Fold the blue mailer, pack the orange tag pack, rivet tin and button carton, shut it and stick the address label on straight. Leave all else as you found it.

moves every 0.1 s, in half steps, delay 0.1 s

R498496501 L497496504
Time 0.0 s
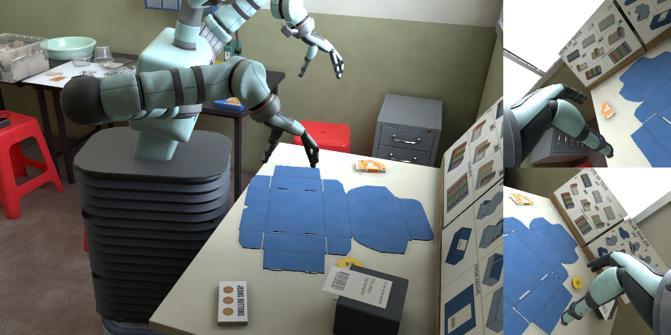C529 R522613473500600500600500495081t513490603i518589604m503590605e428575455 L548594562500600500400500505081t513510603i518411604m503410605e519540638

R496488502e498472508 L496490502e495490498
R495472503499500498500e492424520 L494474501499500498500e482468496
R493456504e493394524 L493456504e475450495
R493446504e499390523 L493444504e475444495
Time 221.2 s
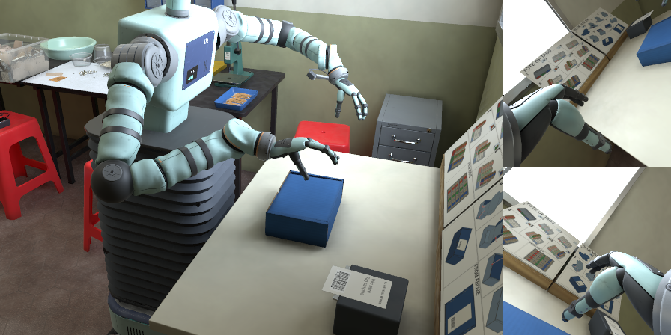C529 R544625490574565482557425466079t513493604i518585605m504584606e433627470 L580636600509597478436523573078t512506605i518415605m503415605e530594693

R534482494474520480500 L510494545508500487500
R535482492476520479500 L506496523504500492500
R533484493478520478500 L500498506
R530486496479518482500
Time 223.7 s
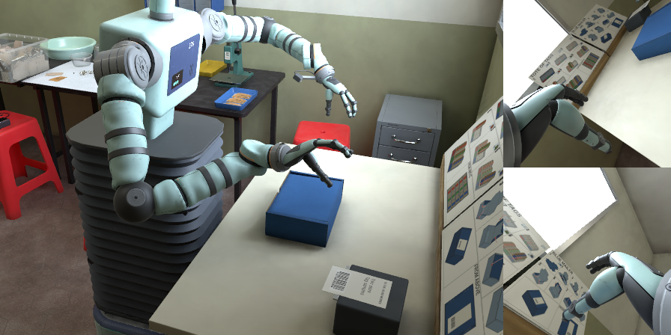C529 R547620474580537454532407481079t513493604i518585605m504584606e437637461 L567636594516597482434524571078t512506605i518415605m503415605e506592681

B481440517
B480438518
B480438518
B480439518
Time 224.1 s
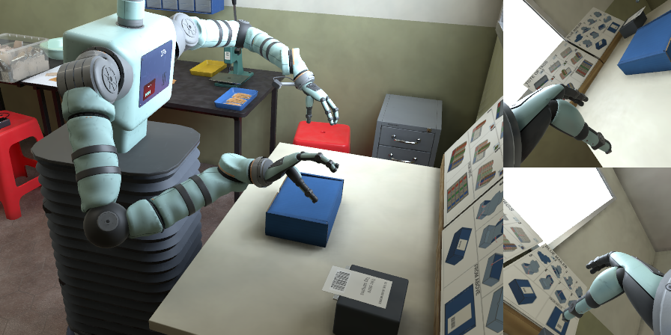C529 R535620455583537459533407483079t513493604i518585605m504584606e428637438 L548636576518597483430524567078t512506605i518415605m503415605e484592661

B481442517
B483447515
B485454514
B487462512
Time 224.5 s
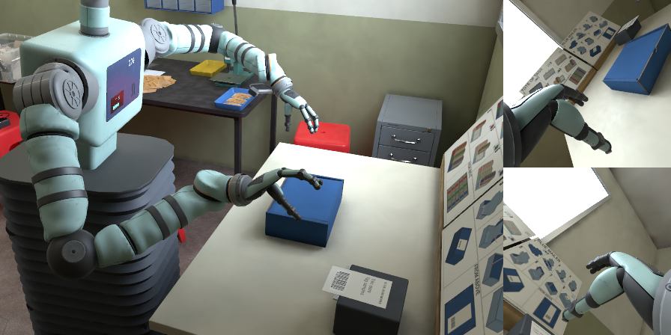C529 R526620439585538463534407484079t513493604i518585605m504584606e420637418 L533635561518597484426524563078t512506605i518415605m503415605e466592644

B490470509
B493479506
B497490503
hold
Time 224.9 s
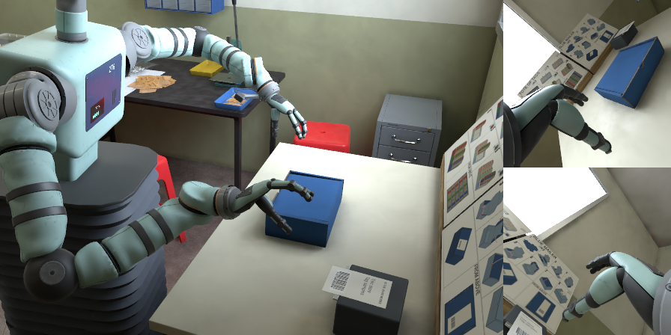C529 R523620433586538465534407485079t513493604i518585605m504584606e418637409 L528635555519597485425524562078t512506605i518415605m503415605e459592636

hold
hold
hold
hold
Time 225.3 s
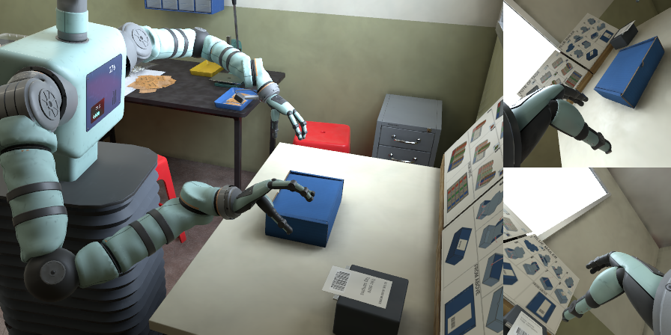C529 R524620434586538464535407486079t513493604i518585605m504584606e418637409 L528636556519597484425524562078t512506605i518415605m503415605e459592636

hold
hold
hold
R500520498t500503500i500496500m500498500
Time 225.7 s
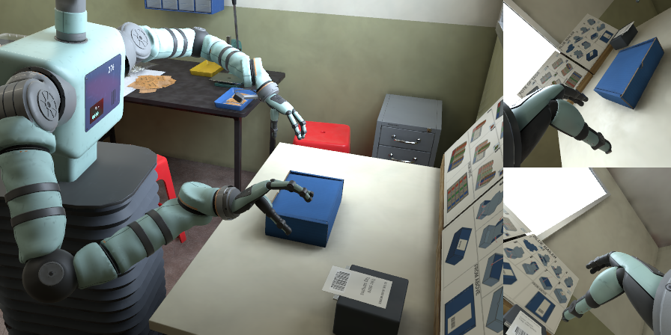C529 R523620434586538464535407485079t513493604i518585605m504584606e418637409 L528636556519597485425524562078t512506605i518415605m503415605e459592636

R501546496t500509500i500491500m500492500
R503568491t500512500i500488500m500489500
R504584489t500511500i500489500m500489500e494512513
R513588490t500510500i500489500m500489500e505510515
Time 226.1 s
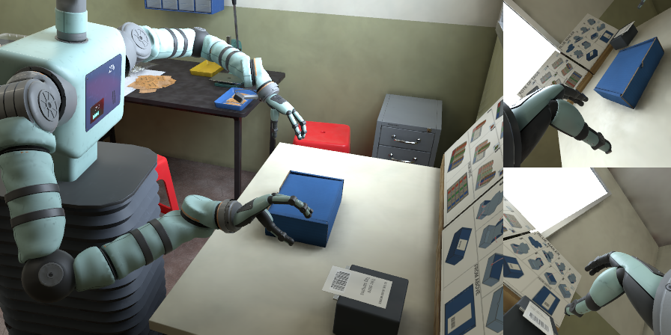C529 R524632433586537464534407485059t513504605i518574605m504575606e415640412 L528636556519597484425524562078t512506605i518415605m503415605e459592636

R520582487500502500500t500511500i500489500m500488500e515510520
R526560486t500510500i500489500m500488500e521506519
R524538488t500510500i500495500m500494500
R513516492t500503500i500496500m500495500
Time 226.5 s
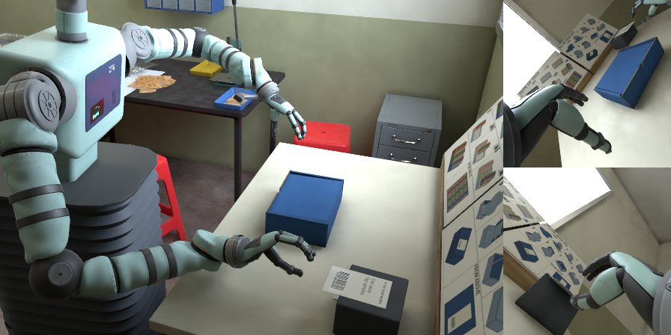C529 R530648430585537463534407485033t513516605i518561606m504561606e419641416 L528636556519597484425524562078t512506605i518415605m503415605e459592636

R502502498t500504500
Rt500506499i500494499m500496499
Rt500502500i500499500m500499500
R502498498
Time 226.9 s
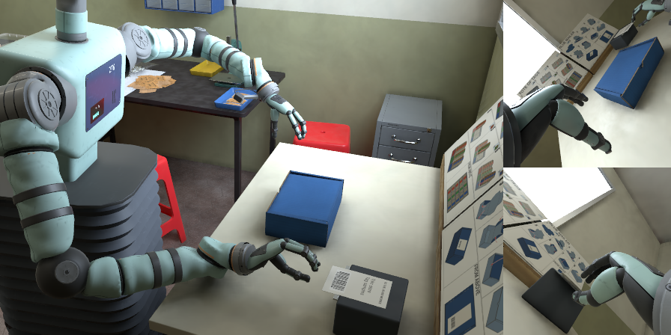C529 R531650429585537463534407485022t513522605i518556605m504557605e419641416 L528636556519597484425524562078t512506605i518415605m503415605e459592636

R515498493m500501500
R531496489t500499500
R535496488
R530496487
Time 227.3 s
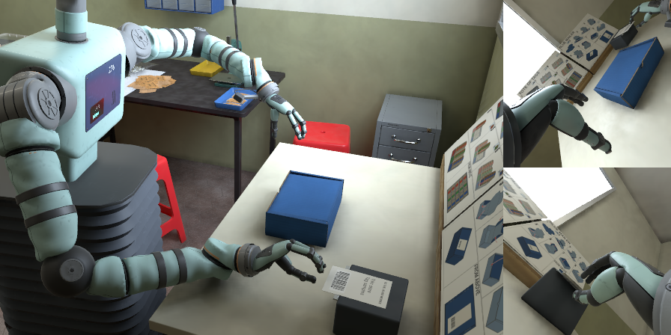C529 R536650428585537463534407485024t513521605i518558606m504558605e424640417 L528636556519597485425524562078t512506605i518415605m503415605e459592636

R524496488
R521496490
R511496494
hold
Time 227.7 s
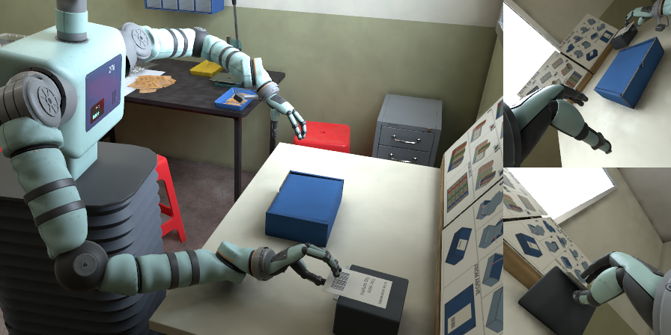C529 R541650425585537463534407485025t512520605i518558606m504558605e428639418 L528636556519597484425524562078t512506605i518415605m503415605e459592636

hold
hold
Rt500506500i500494500m500495500
hold
Rt500506500i500494500m500495500
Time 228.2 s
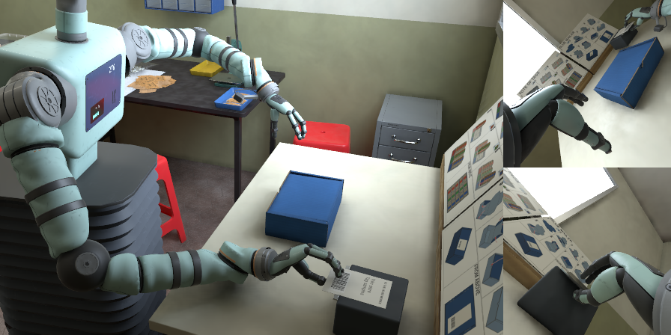C529 R542650425585537463534407485017t513524605i518554606m504554605e428638418 L528636556519597484425524562078t512506605i518415605m503415605e459592636

Rt500505500i500494500m500495500
Rt500505500i500494500m500495500
Rt500505500i500493500m500494500
Rt500506500i500493500m500494500
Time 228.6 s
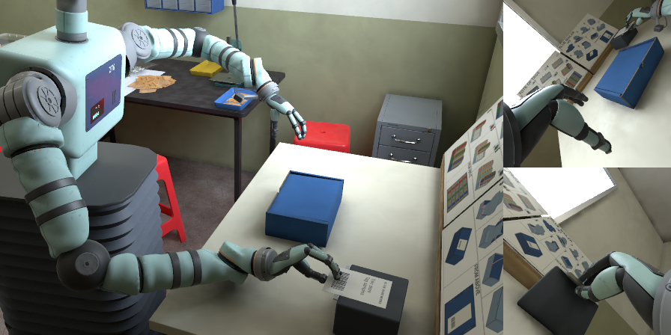C529 R542650425585537463534407485003t513531605i518546606m504547606e428639418 L528636556519597484425524562078t512506605i518415605m503415605e459592636

Rt500506499m500494499
Rt500503499m500499499
Rt502515493i499488495m500496497
Rt504529485i498480490m500492495
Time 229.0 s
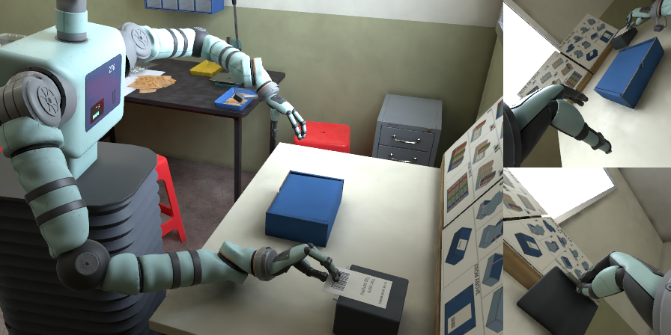C529 R542649425585537463534407485000t513533604i518543606m504545605e428638418 L528636556519597484425524562078t512506605i518415605m503415605e459592636

Rt506536477i497474485m501489494
hold
R492496501t505534478i497473484m500489494
R485490507m497488494
